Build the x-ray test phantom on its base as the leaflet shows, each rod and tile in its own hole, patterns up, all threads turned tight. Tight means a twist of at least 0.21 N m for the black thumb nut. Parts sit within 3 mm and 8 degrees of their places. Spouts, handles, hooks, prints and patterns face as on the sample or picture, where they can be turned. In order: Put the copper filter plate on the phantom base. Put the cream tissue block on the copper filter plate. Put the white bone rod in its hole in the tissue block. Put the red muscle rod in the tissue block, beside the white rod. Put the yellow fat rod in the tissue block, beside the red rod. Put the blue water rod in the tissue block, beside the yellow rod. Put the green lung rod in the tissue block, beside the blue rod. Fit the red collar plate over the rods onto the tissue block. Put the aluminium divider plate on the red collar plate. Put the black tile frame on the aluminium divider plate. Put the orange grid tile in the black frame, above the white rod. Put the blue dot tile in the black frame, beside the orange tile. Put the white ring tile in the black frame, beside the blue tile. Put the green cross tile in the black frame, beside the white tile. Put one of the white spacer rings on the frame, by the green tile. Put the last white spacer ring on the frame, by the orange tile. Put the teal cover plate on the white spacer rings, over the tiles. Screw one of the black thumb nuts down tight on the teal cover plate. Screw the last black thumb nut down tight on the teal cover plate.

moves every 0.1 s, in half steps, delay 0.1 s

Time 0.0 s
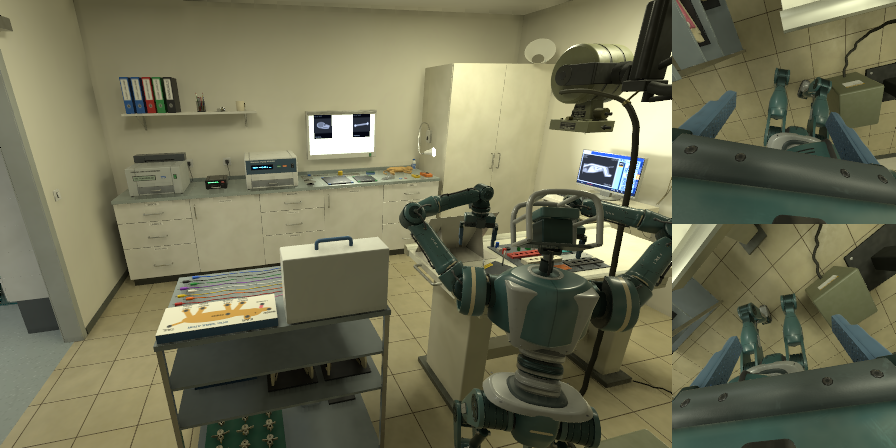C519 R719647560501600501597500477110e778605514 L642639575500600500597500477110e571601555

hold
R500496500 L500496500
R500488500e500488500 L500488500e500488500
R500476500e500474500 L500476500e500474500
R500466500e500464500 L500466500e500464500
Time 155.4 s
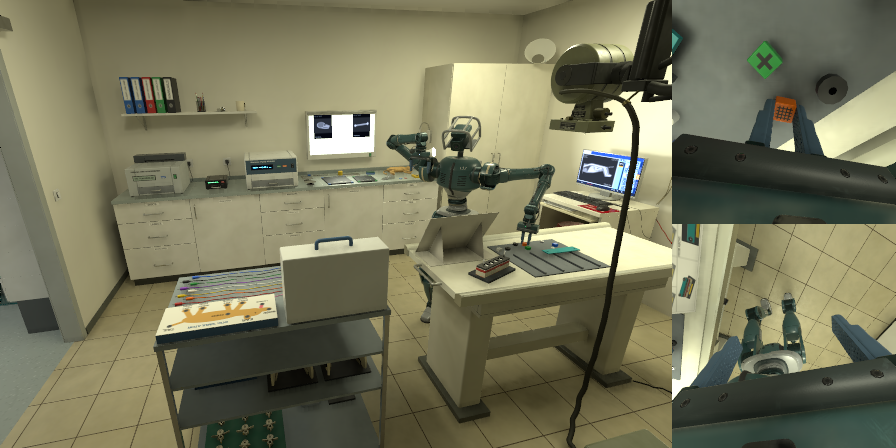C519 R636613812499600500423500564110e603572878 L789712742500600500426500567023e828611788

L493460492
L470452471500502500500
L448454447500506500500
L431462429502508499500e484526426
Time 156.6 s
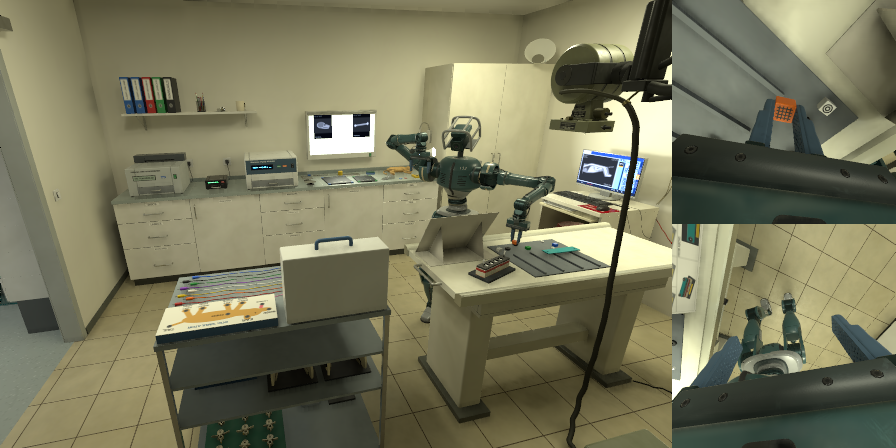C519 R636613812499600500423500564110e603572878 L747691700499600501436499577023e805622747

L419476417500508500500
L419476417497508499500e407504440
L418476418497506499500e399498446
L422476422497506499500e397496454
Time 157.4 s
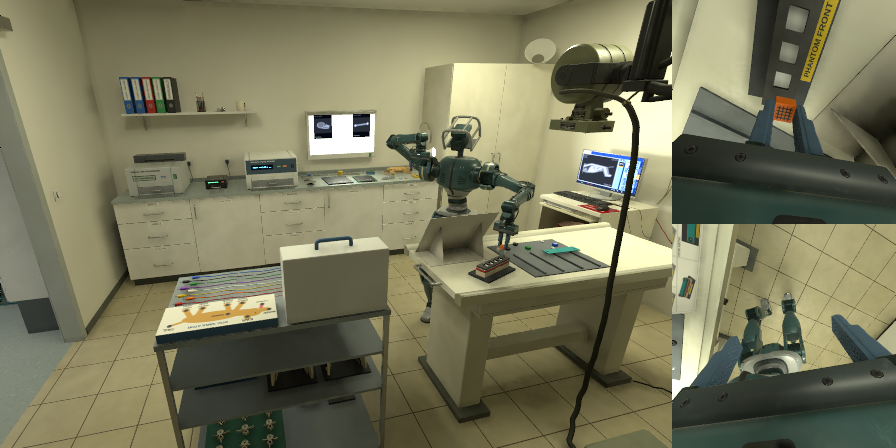C519 R636613812499600500423500564110e603572878 L716687669500600501444499583023e764625727

L496548493
L504528500
L502508499
hold
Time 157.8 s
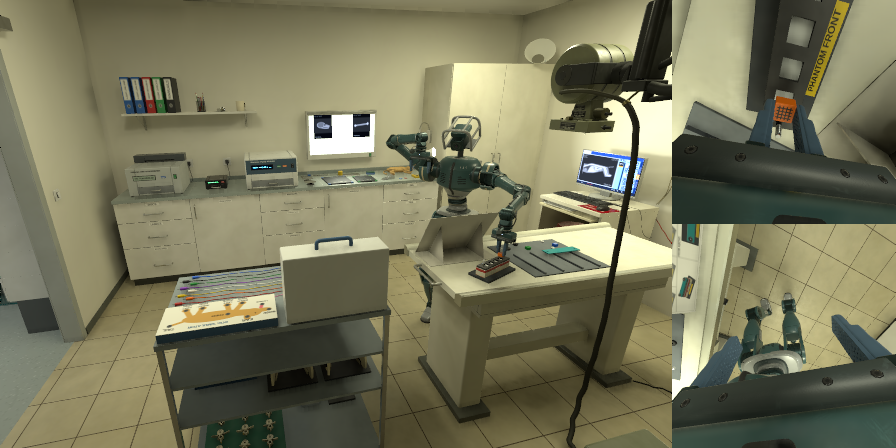C519 R636613812499600500423500564110e603572878 L716694668500600500444500583023e762628727

hold
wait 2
L501502502
L500508500
L500510500501500502500
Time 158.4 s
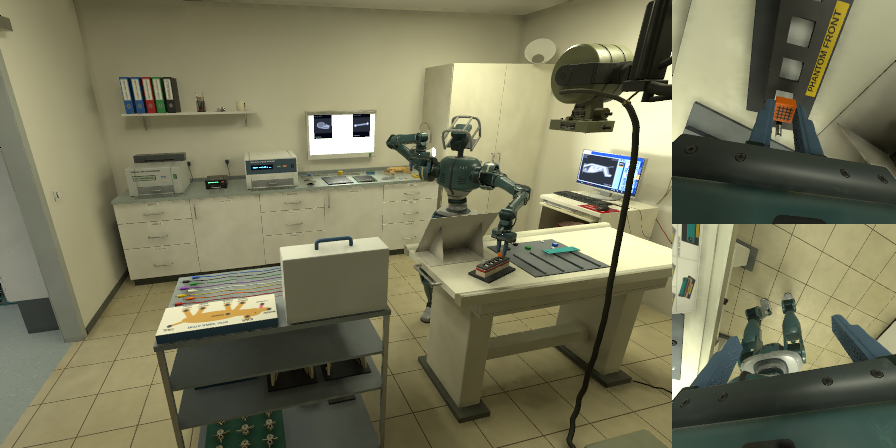C519 R636613812499600500423500564110e603572878 L716694669500600500444500583023e762628727

L499510498
L499510498
L500510500
L500510500
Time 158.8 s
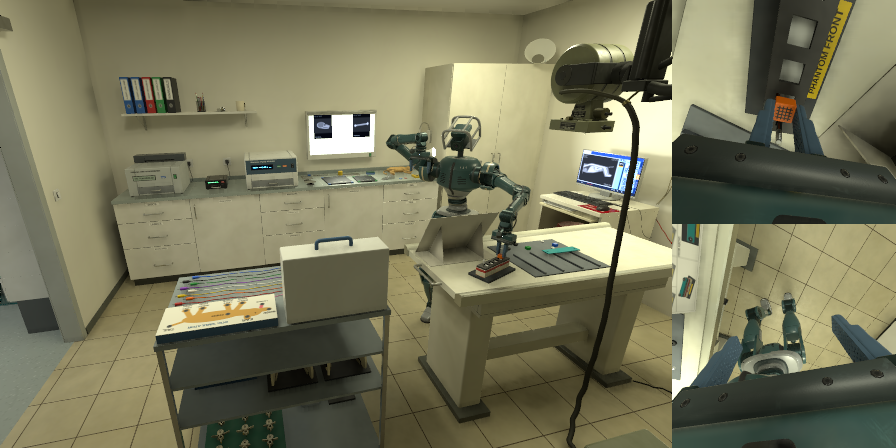C519 R636613812499600500423500564110e603572878 L716696668499600501444499583023e762629727

L500510500
L500510500498500501500
L500510500
L500508500
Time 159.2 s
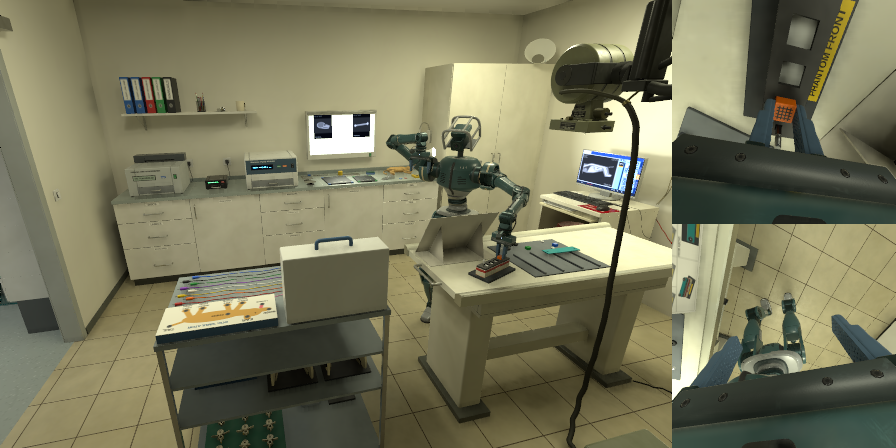C519 R636613812499600500423500564110e603572878 L716699668499600500444499583023e762630727

L500504500
hold
hold
L500502500500500500510
hold
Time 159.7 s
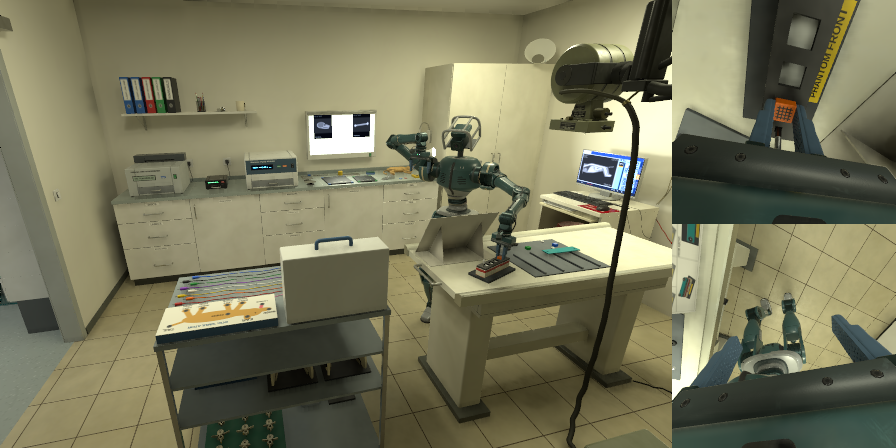C519 R636613812499600500423500564110e603572878 L716699668499600500444499583023e762631727

hold
hold
L500488500
L500466500
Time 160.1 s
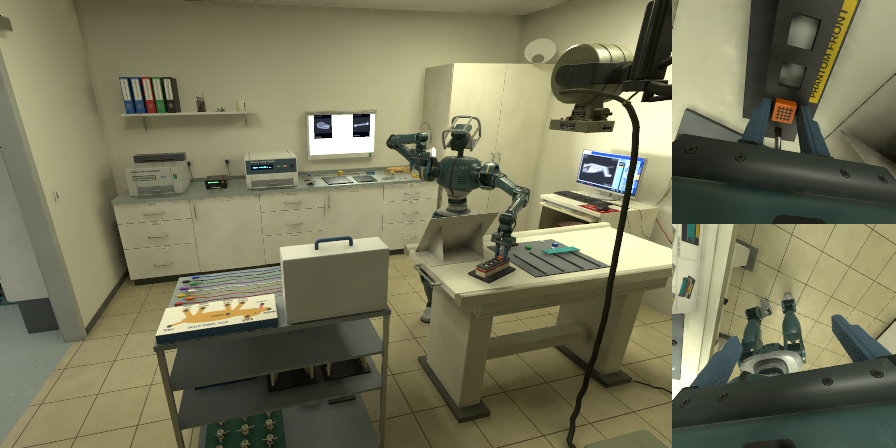C519 R636613812499600500423500564110e603572878 L716699668499600500444499583033e762630727

L509448504
L524440514500502500500
L548454528502504499504
L570482544502506499500e588482522
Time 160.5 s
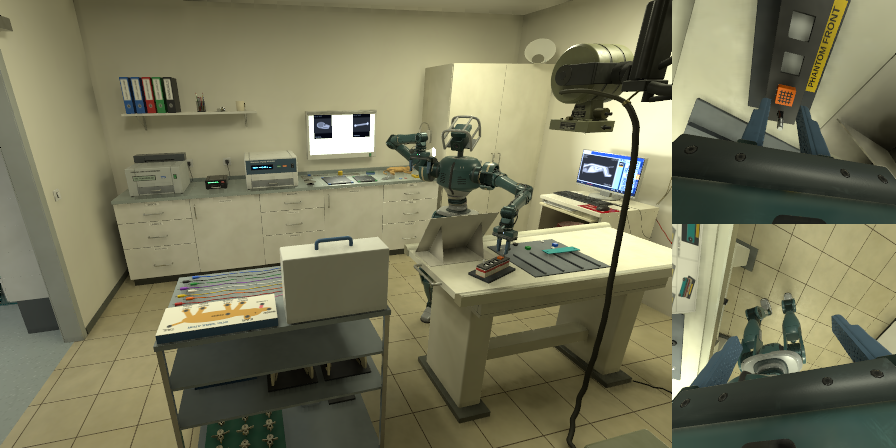C519 R636613812499600500423500564110e603572878 L719688670499600499445500584033e771626728

L586504553500508500500e604484534
L596514559501508502500
L600516561503510501500
L600514561502510499500
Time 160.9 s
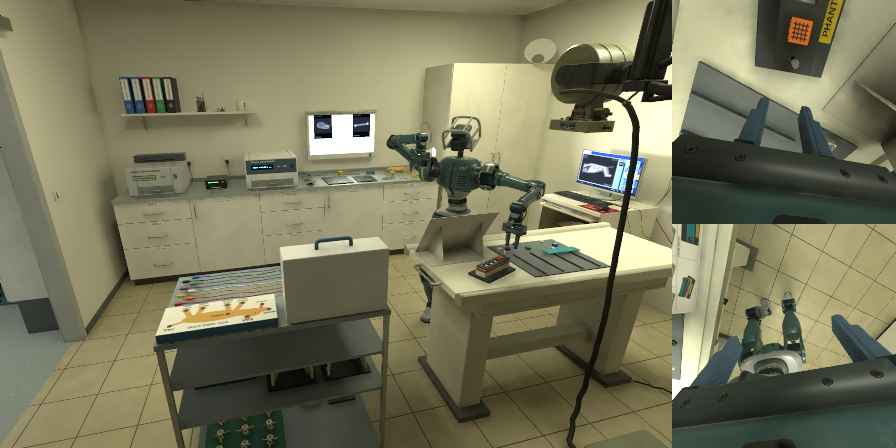C519 R636613812499600500423500564110e603572878 L739689682499600500450500586037e794623738

L600516561502510499500
L600514561500510500500
L600514561500508500500
L602514560502508499500
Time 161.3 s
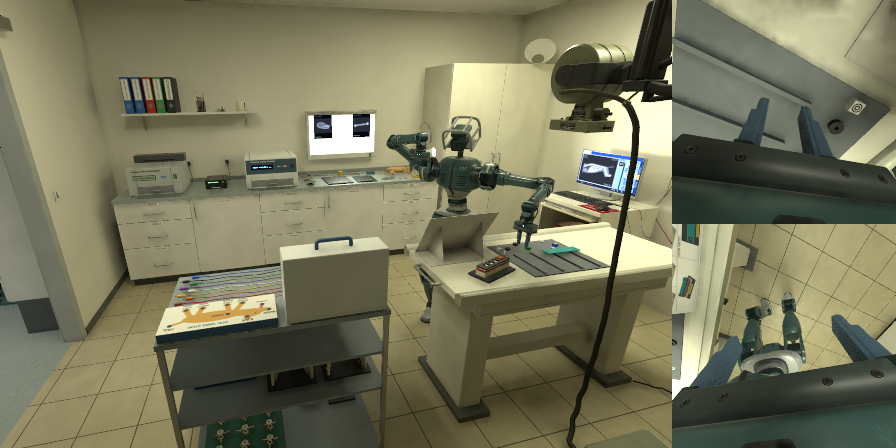C519 R636613812499600500423500564110e603572878 L761692696499600499457500590037e812620754

L599516559502510499500
L599516559502510499500
L600514561501510502500e544484583
L600514561501508502500
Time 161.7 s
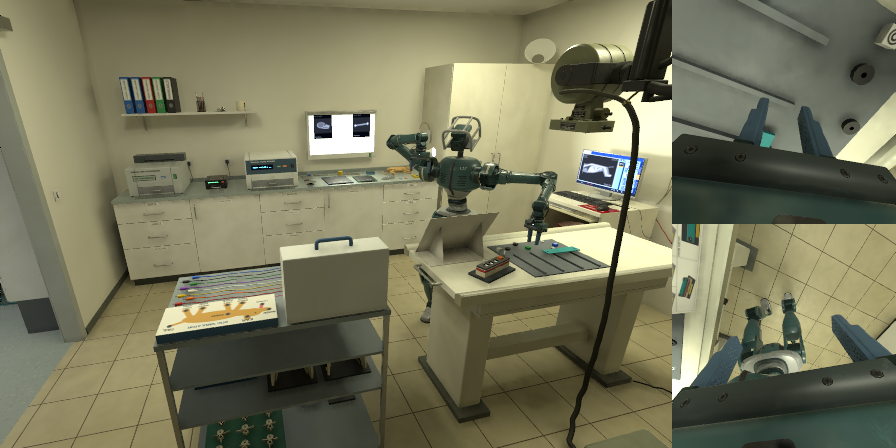C519 R636613812499600500423500564110e603572878 L783696709499600500463500593037e823616772

L599514559500508500500
L600514561502510499500
L600514561502510499500e516484574
L601514558500508500500e512494571
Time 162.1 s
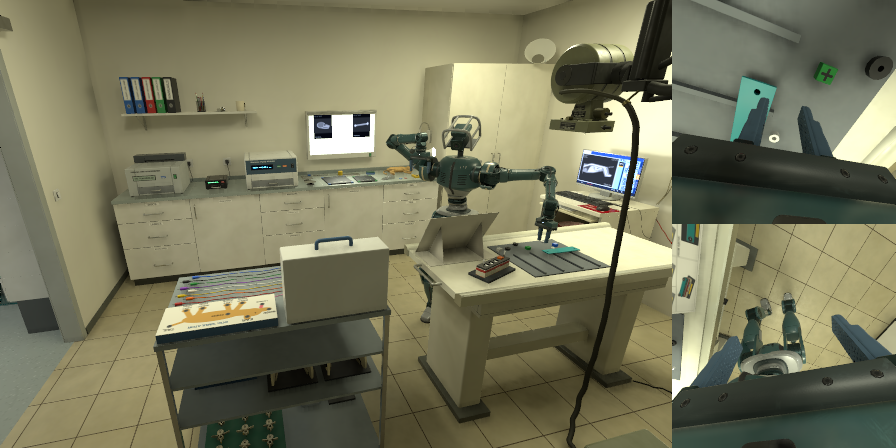C519 R636613812499600500423500564110e603572878 L806699722499600501470499595037e828612789

L598514558500508500500e508494569
L594514558500510500500e504494557
L580512549502508499500e503502546
L558508534500506500500e501504531
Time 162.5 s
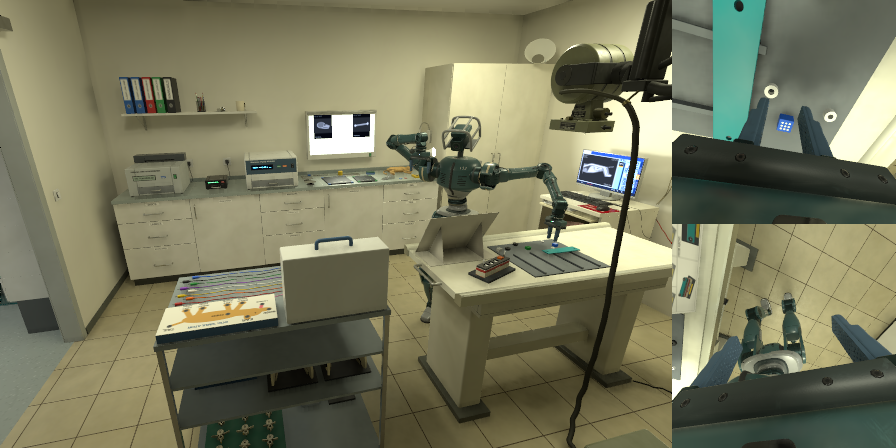C519 R636613812499600500423500564110e603572878 L827702735499600500476499597037e829611802

L536506519
L516502507
hold
hold
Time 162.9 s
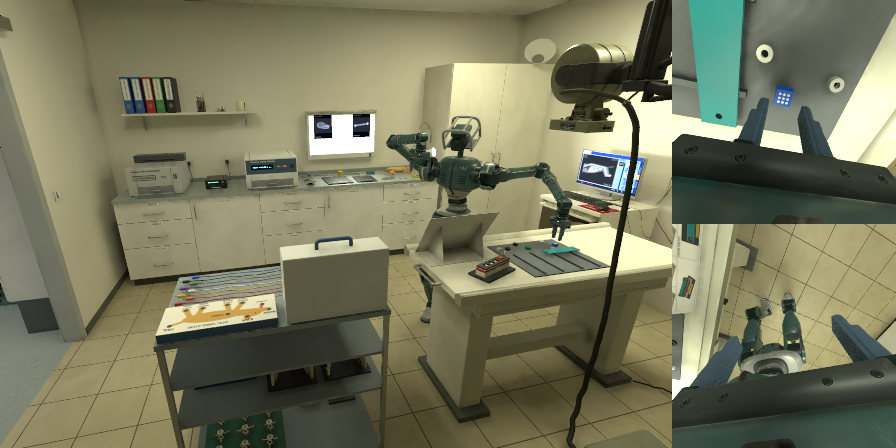C519 R636613812499600500423500564110e603572878 L834703739499600500478499598037e829611805

hold
hold
L497500499
hold
hold
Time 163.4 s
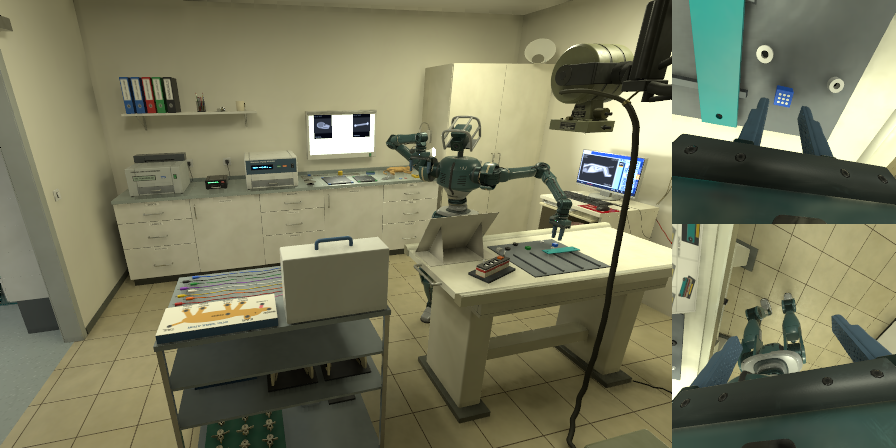C519 R636613812499600500423500564110e603572878 L833703739499600500478499598037e829611805

hold
L499522498499500498500
L499542498
L499544498
L500536500
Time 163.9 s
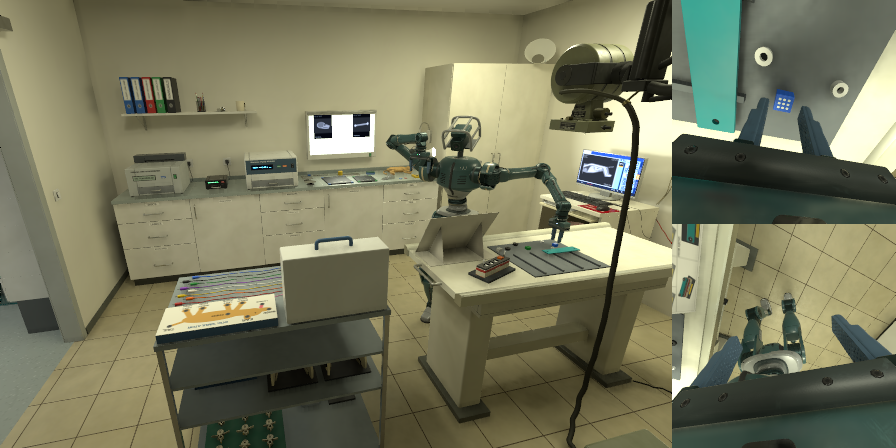C519 R636613812499600500423500564110e603572878 L833709739499600500478500598037e830614802

L501520502499500498500
hold
hold
L500500500500500500479
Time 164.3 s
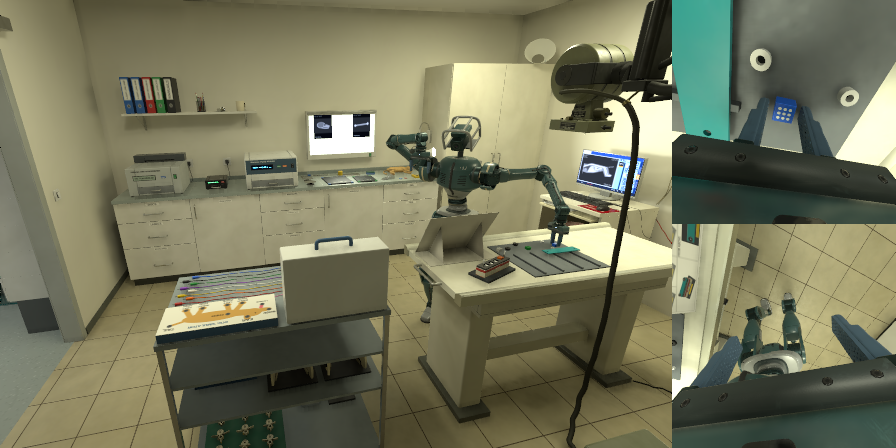C519 R636613812499600500423500564110e603572878 L833713739500600499478501598037e830614801

hold
hold
hold
hold
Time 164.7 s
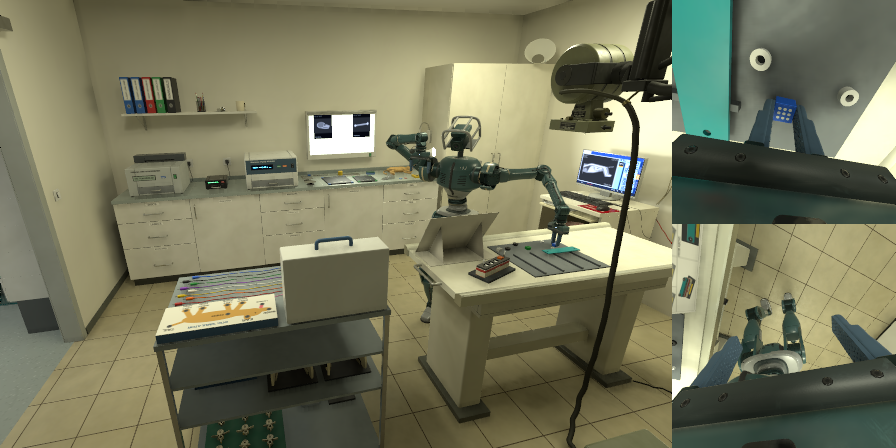C519 R636613812499600500423500564110e603572878 L833713739500600500478501598023e830615801

hold
L499496498500500500492
L494484494
L486470487500498500500
L474462473500494500500
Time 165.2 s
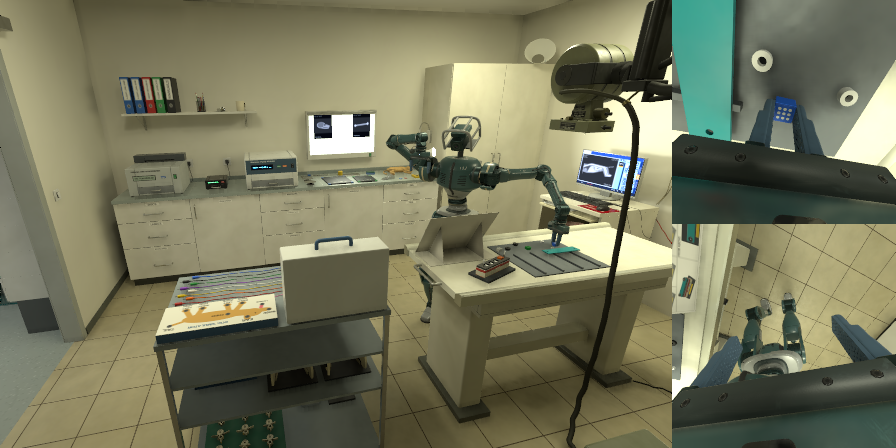C519 R636613812499600500423500564110e603572878 L832710738500600499478501598023e830613801

L462460460500492500500
L452464451500492500500e498500471
L452468451500492500500
L462476460500494500500
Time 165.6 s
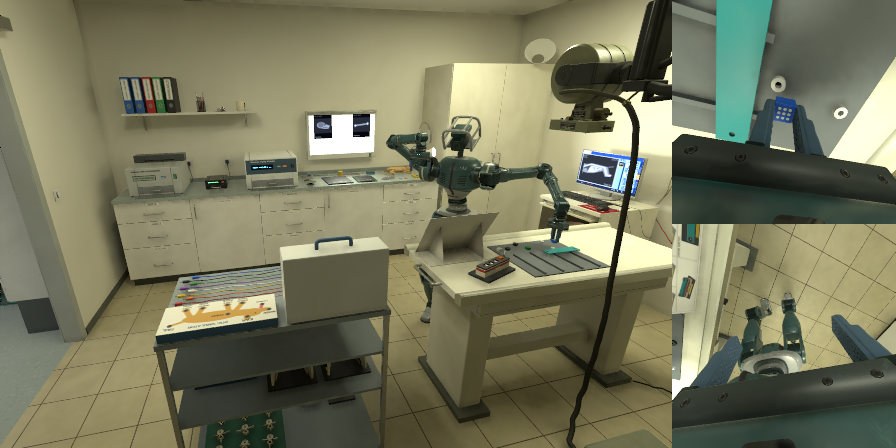C519 R636613812499600500423500564110e603572878 L823702728500600499472501596023e829612795

L473484472500494500500
L487492484
L495498496
hold
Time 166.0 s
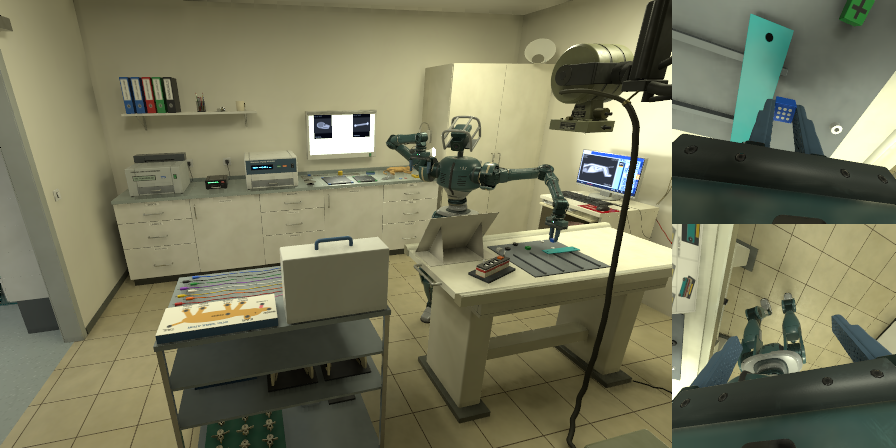C519 R636613812499600500423500564110e603572878 L818699723500600499469501595023e829612792

hold
hold
hold
L503500501
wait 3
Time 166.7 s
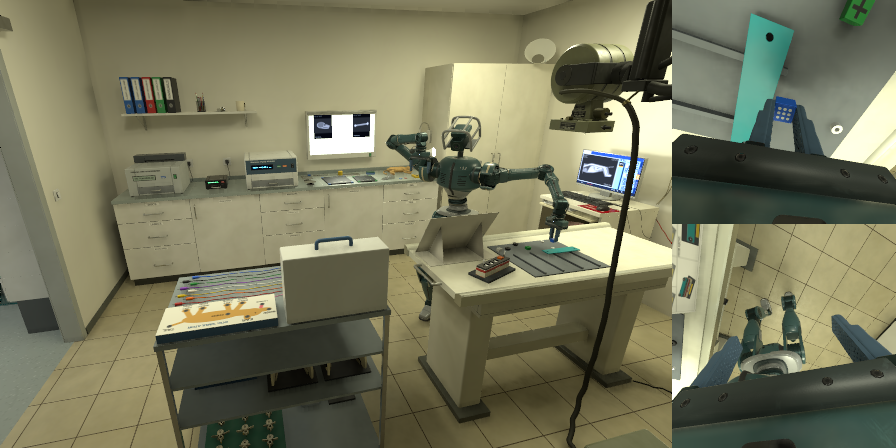C519 R636613812499600500423500564110e603572878 L818699723500600499469501595023e829612792

B502499500
B507494500
B515488500
B524482500
B531477500
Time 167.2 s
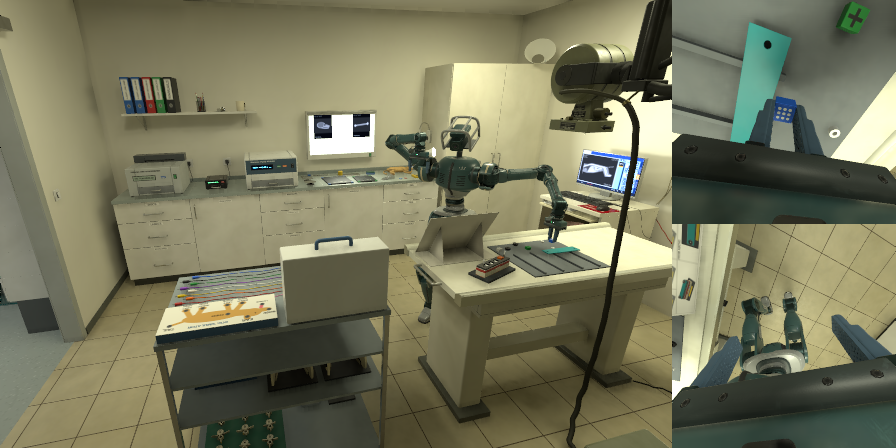C519 R631612811499600499423500564110e596572876 L813699722500600499469501595023e821612790

B536472501
B540469501
B543467501
B545466500
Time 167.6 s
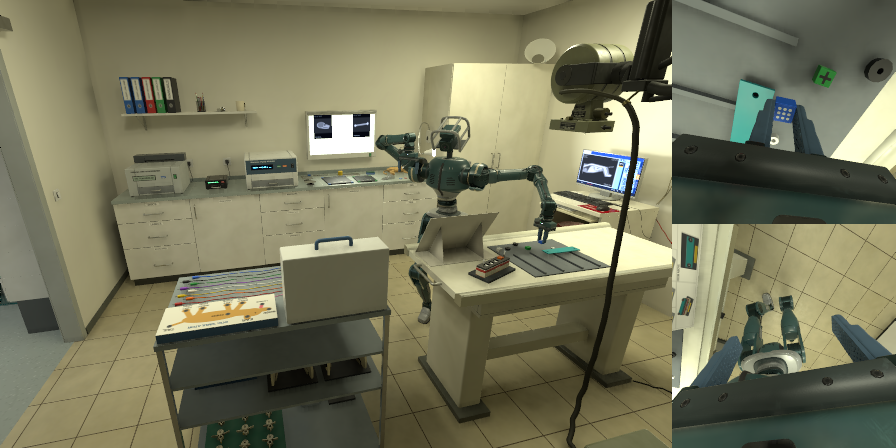C519 R611613806499600499423500564110e575572871 L793699718500600499469501595023e800612786

B545465500
B544467501
B541469501
B536472500
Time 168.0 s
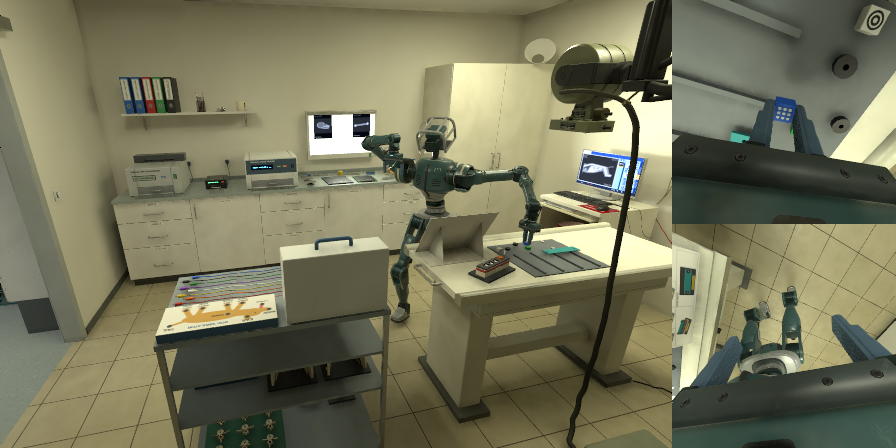C519 R586613800499600500423500564110e551572866 L769699712500600499469501595023e776612780

B530476500
B524482501
B517488501
B509494500
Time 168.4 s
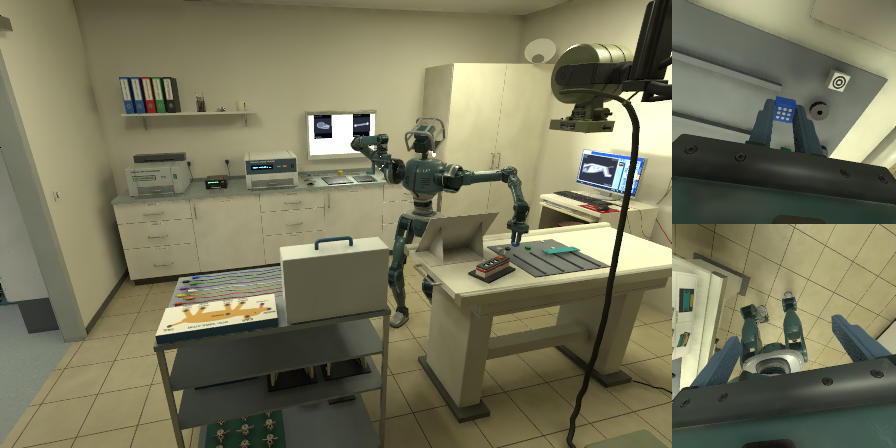C519 R570613797500600500423500563110e537572862 L753699709500600499469501595023e763612777

hold
hold
hold
hold
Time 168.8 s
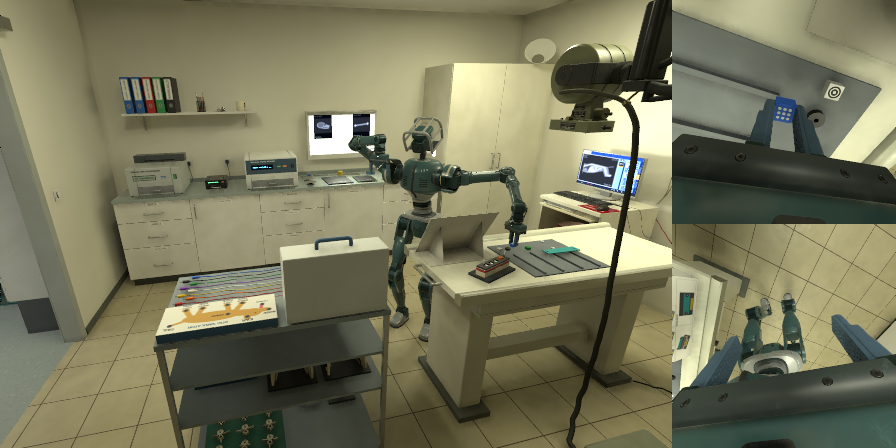C519 R570613796499600500423500563110e536572862 L752699709500600499469501595023e762612777

hold
L494478494
L485456485500498500500
L464452463500492500500
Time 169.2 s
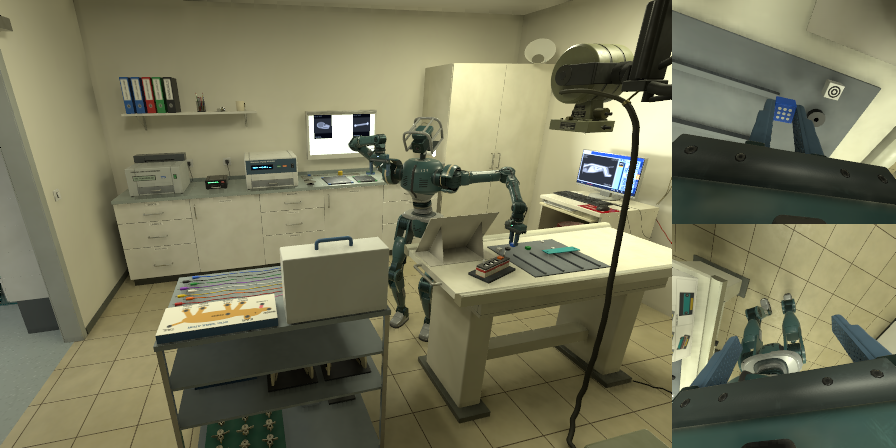C519 R570613796499600500423500563110e536572862 L751695707500600499469501595023e762611777

L441458439500488500500
L425470423500488500500
L418480415500486500500e476520415
L418484413500484500500e466528407
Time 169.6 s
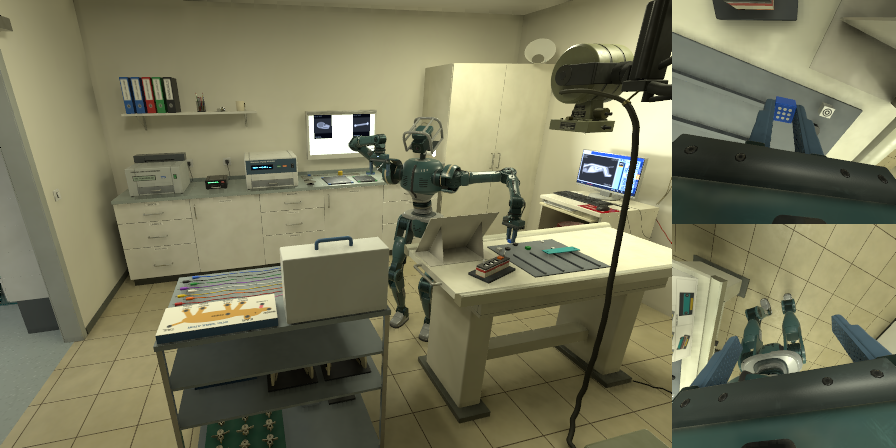C519 R569613796499600500423500563110e536572862 L738687694500600499461501592023e758613761

L415482412500486500500e459526409
L415484412500486500500
L416490414499486498500
L424512421497486499500
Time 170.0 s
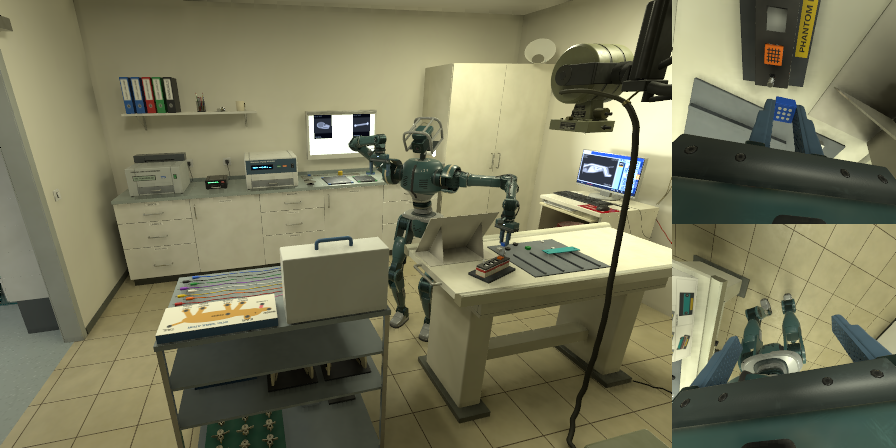C519 R569613796499600500423500563110e536572862 L719684674500600500450500587023e747619741

L436536435498488501500
L462548460
L484548484
L498528497498498501500
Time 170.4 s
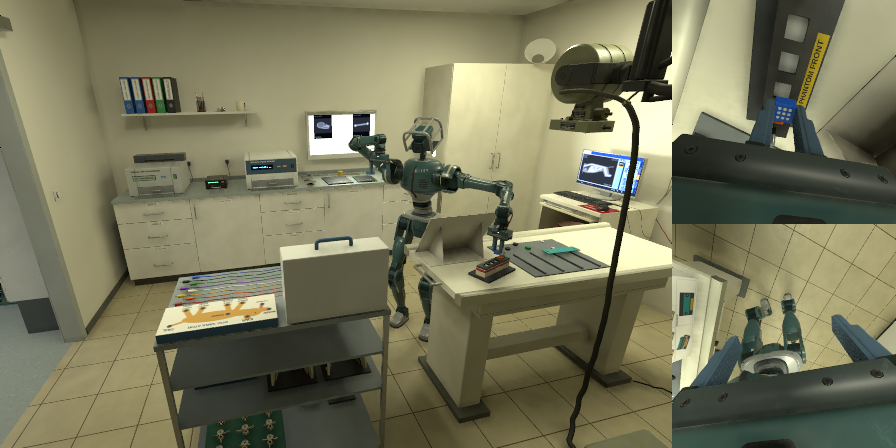C519 R569613796499600500423500563110e536572862 L707691663500600500444500583023e737623731

hold
L500500500500500500500
L500500500
hold
